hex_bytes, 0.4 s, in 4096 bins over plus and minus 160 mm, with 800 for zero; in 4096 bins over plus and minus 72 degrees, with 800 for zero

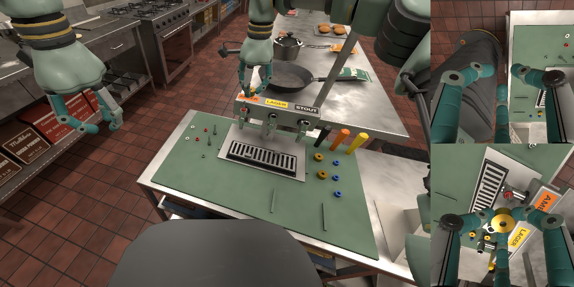R 110 294 489, 0 100 -1, 44 0 90, 28, tips 0 -20 146, 19 11 146, -20 12 146. L -228 237 270, 0 100 0, -17 0 99, 28, tips 0 22 147, 19 -11 146, -19 -11 146. Base. Head 0 48. Camera 1384, 0 75 67, 100 0 0

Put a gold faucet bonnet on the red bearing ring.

82C8158A18098067E2E9C8007E381080E80D80D7F480D8007F97FD7FE800800800CEC800800800800800800800800800800800800800800
